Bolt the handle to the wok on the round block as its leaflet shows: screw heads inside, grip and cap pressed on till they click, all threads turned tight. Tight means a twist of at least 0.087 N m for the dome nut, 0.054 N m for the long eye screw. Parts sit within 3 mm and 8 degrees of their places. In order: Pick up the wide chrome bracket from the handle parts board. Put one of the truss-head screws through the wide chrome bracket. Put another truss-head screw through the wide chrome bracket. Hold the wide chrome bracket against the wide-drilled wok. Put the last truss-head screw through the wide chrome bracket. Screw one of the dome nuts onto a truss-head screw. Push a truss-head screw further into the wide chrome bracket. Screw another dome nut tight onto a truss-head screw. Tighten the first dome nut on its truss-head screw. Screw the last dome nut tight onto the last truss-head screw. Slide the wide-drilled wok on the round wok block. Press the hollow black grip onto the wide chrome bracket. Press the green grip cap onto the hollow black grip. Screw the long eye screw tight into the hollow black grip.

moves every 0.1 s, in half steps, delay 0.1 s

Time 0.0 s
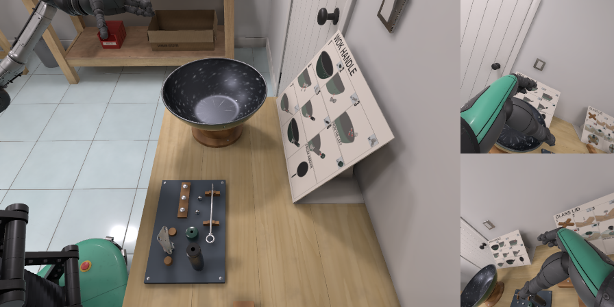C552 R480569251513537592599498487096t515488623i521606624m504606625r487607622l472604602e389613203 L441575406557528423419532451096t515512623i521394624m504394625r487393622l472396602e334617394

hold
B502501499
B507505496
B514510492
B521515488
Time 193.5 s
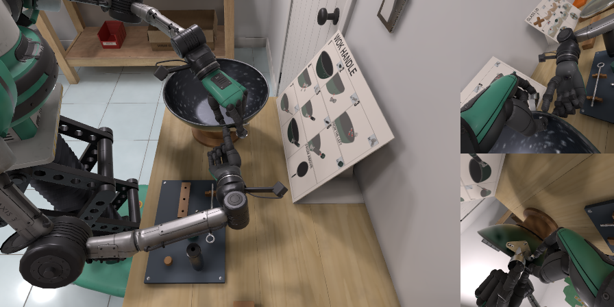C552 R496630368482458589494591542006t515532624i516561625m506544574r490541566l479539559e424623291 L500625367516597484431522569027t514481624i515423625m506455563r490457556l478459551e424588459

hold
hold
hold
hold
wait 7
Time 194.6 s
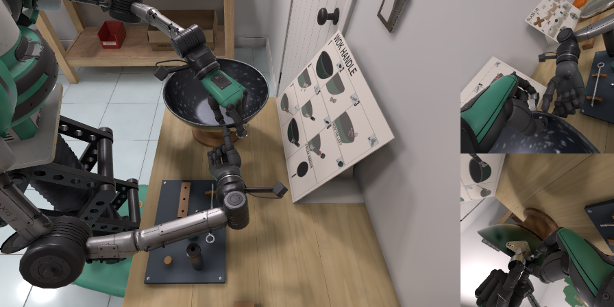C552 R496630368482458589494591542006t515532624i516561625m506544574r490541566l479539559e424623291 L500625367516597484431522569027t514481624i515423625m506455563r490457556l478459551e424588459

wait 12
Lt502485497
Lt502485498
hold
hold
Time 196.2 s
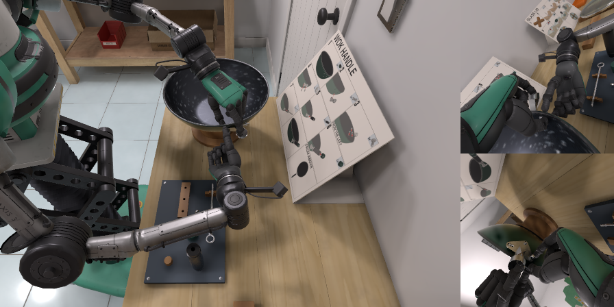C552 R496630368482458589494591542006t515532624i516561625m506544574r490541566l479539559e424623291 L500625367516597484431522569027t515482624i515423625m506455563r490457556l478459551e424588459

hold
hold
Lt501484497
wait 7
R503502501
R505502502 L500504500
R508502503 L500502500
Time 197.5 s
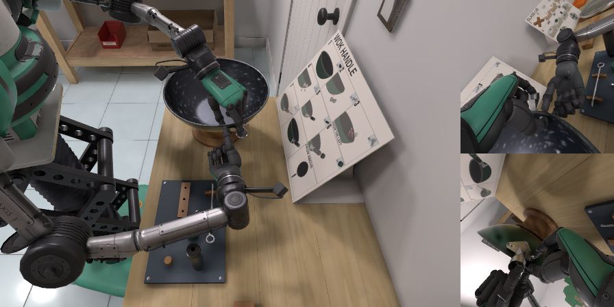C552 R496630368482458589494591542006t515532624i516561625m506544574r490541566l479539559e424623292 L500625367516597484431522569027t515482624i515423625m506455563r490457556l478459551e424587459

R507502501
hold
hold
hold
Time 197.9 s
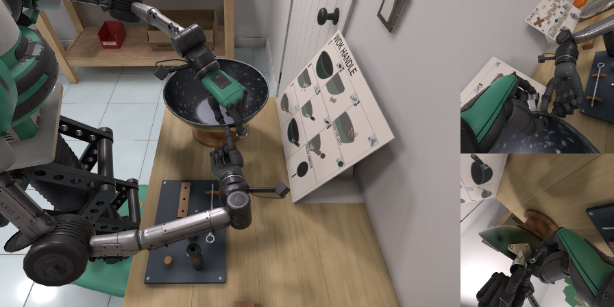C552 R498630368482458589494591542006t515532624i516561625m506544574r490541566l479539559e425623292 L500624367516598485431522569027t515482624i515424625m506455563r490457556l478459551e424587459

hold
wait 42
Rt500505500i500495500
hold
Ri501495500
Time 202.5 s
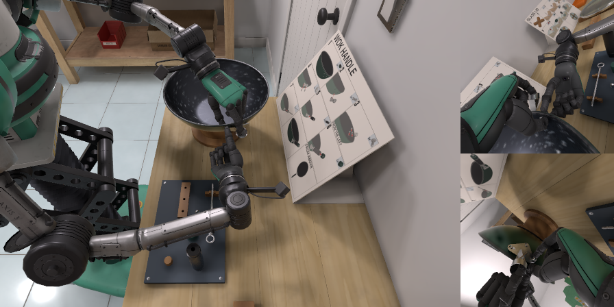C552 R497630368482458589494591542003t515534624i516559626m506544574r490541566l479539559e425623292 L500624367516598484431522569027t515482624i515424625m506455563r490457556l478459551e424587459

Rt500504500i500499500
Rt500503499i501495499
Rt500507498i501491497m501500497r500500498l500500498
R501500502t501510496i502487495r500500497
Rt501510496m500500497l501500497
Rt501512496i502488496m500500497r500500497
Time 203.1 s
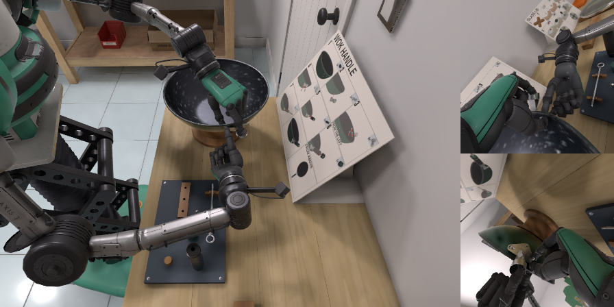C552 R497630368482458589494591542000t515537624i516557626m506544572r490541564l479539558e425623292 L500624367516598485431522569027t515482624i515424625m506455563r490457556l478459551e424587459

Rt502512496m500500497r500500497l501501498
Rm500500497l500500498
Rm500500497r500500497l500500498
hold
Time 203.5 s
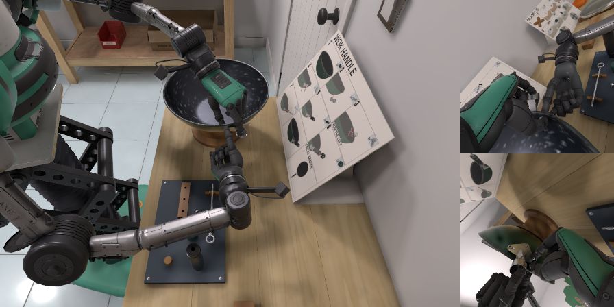C552 R497630368482458589494591542000t515537624i516557626m506544568r490540561l479540555e425623292 L500624367516598485431522569027t515482624i515424625m506455563r490457556l478459551e424587459

Rm500500497r500501497l500501498
hold
Rm500500497r500501498l500501498
hold
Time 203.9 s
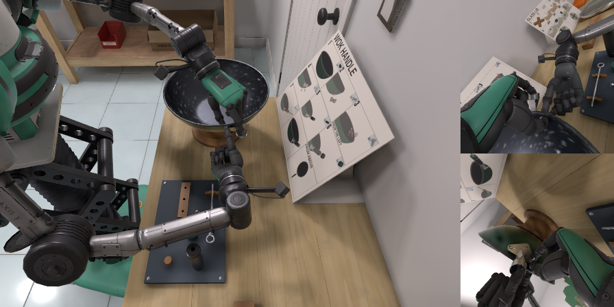C552 R497630368482458589494591542000t515537624i516557626m506544566r490541558l479540553e425623292 L500624367516598485431522569027t515482624i515424625m506455563r490457556l478459551e424587459

hold
Rm500501498r500501499l500501499
hold
hold
Rr499501499
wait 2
Rt501510497i501490497m500500501r500500501l500500501
Rt500499499i500501499m500500502r500499502
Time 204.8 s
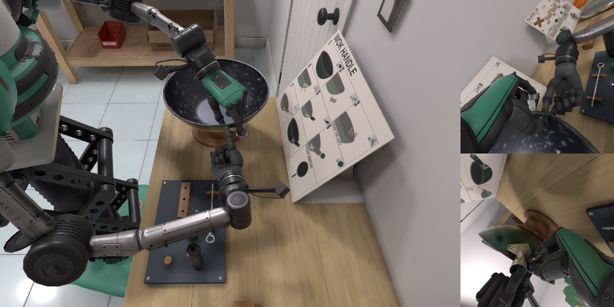C552 R498630368482458589494591542000t515537624i516557626m507545562r490543556l478542551e425623292 L500624367516598485431522569027t515482624i515424625m506455563r490457556l478459551e424587459

Rt500495500i501505500m500500503l500499502
Rt497496500i503504500r500499502l501499502
Rt493499500i507501500m500499502r500500502 Lt501485497
Rt490503500i509497500m500499502r500500502l501500502
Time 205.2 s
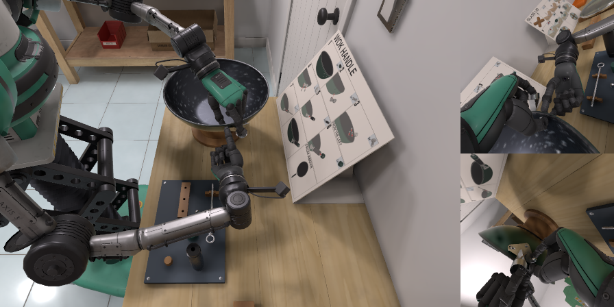C552 R498630368482458589494591542005t513533624i518561626m507545565r490541558l478541553e425623292 L500624367516598485431522569027t515482624i515424625m506455563r490457556l478459551e424587459

Rt491505500i508495500r500500502
Rt497507500i503492499
Rt505510499i497487497m500500501l500500501
Rt510512498i494483495r500500501 Lt502486498
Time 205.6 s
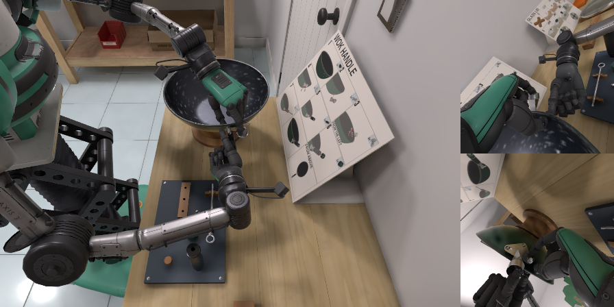C552 R497631368482458589493591541000t506540624i526561627m507544567r490541561l478541555e425623292 L500624367516597484431522568026t514481624i515424625m506455563r490457556l478459551e424587459

Rt511507499i494485496m500500501
Ri496487496
hold
Rt507503498i499490496m500500501
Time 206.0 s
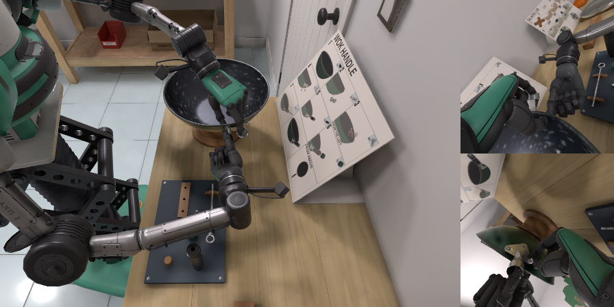C552 R497631368482458589493591541000t511545623i521556626m507544568r490541561l478541555e425623292 L500624367516597485431522568026t514481624i515424625m506455563r490457556l478459551e424587459

Rt507504498i498489496
Ri498489495r500500501
Rt508504498i498489495l501500501
Rt508504498
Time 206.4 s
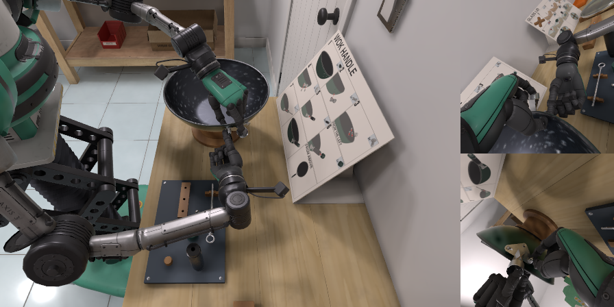C552 R497631368482458589494591541000t511546622i519554625m507544569r490541562l478541555e425623292 L500624367516597485431522568026t514481624i515424625m506455563r490457556l478459551e424587459

Li502518497
Rt504491502i498503501
Rt504489502i498506501
Rt504488502i498507501
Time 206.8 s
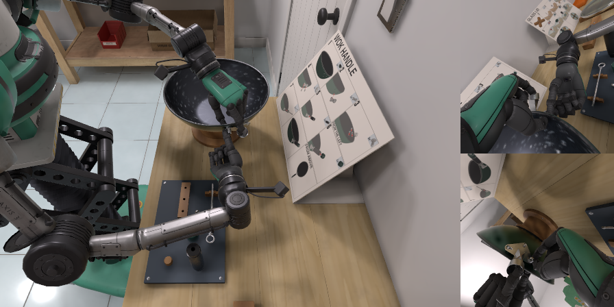C552 R497631368482458589494591542000t512542622i516555625m507544569r490542562l479541556e425623292 L500624367516597484431522568026t514481624i514424625m506455563r490457556l478459551e424587459

Rt502493501i501505500
Rt495498501i505502500
Rt491502500i509498500
Rt490505500i510495500
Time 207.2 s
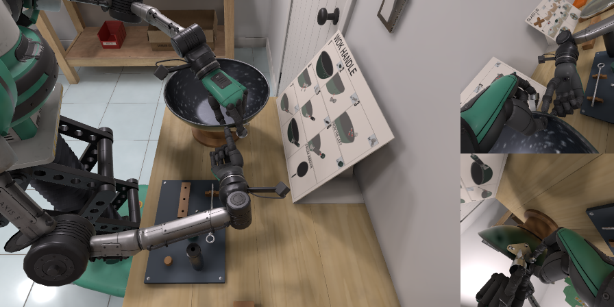C552 R498630368482458589494591542005t512533624i519561626m507544569r490542562l479541556e425623292 L500624367516597484431522569026t514481624i515424625m506455563r490457556l478459551e424587459

Rt494507500i505494500
Rt502508499i500490498
Rt508511498i495486496
Rt510511498i494483495 L498506501
